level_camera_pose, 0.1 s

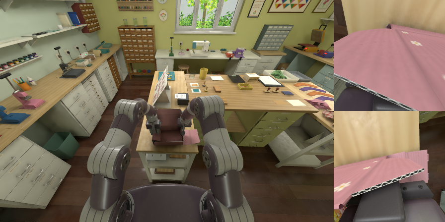R 122 696 534, 1 95 31, 100 0 -3, 0. L -88 700 487, 5 100 -1, 100 -5 0, 38. Base. Camera 769, 0 70 72, 100 0 0
R531674383501595531600500497000 L478675372505600499600495500038 B500500500

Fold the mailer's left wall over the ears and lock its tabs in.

R531675385501595531600500497000 L478675372505600499600495501038
